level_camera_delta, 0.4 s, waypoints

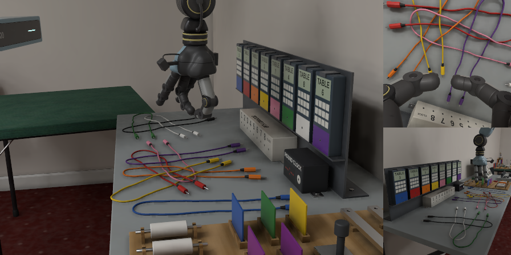R 0 273 1095, -3 100 4, -53 -5 85, 15, tips 0 -23 157, 30 124 158, 0 16 159, -30 124 158. Base. Camera 411, -1 27 96, 100 3 0

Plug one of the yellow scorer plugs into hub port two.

R484583485500500499501t500502501i500501499m500503501r500501499 B500500500
